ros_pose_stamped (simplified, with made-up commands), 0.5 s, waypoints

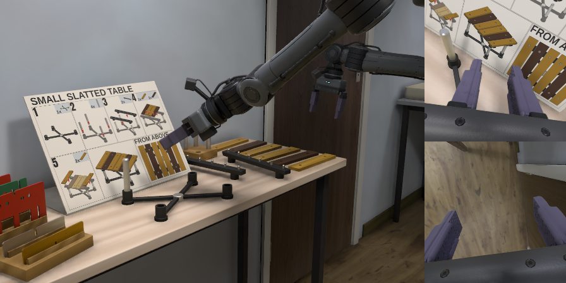R 395 -223 111, 14 8 -99, 96 -25 11, 94. L 563 498 138, 80 23 -56, 27 -96 -1, 36. Base. Camera -108 1428 415, 49 -84 -24, -86 -51 0
right_pose: {position: {x: 0.3949, y: -0.2231, z: 0.1108}, orientation: {x: 0.785, y: 0.614, z: 0.080, w: 0.009}}
right_gripper: {position: 0.0940}
left_pose: {position: {x: 0.5626, y: 0.4984, z: 0.1375}, orientation: {x: -0.875, y: -0.120, z: -0.465, w: 0.068}}
left_gripper: {position: 0.0358}
base: {forward: 0.0000, left: 0.0000, turn_left: 0.000}

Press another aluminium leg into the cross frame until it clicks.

right_pose: {position: {x: 0.3948, y: -0.2231, z: 0.1107}, orientation: {x: 0.785, y: 0.614, z: 0.080, w: 0.009}}
left_pose: {position: {x: 0.5823, y: 0.3034, z: 0.1435}, orientation: {x: -0.886, y: -0.019, z: -0.463, w: 0.009}}
base: {forward: 0.0000, left: 0.0001, turn_left: 0.000}
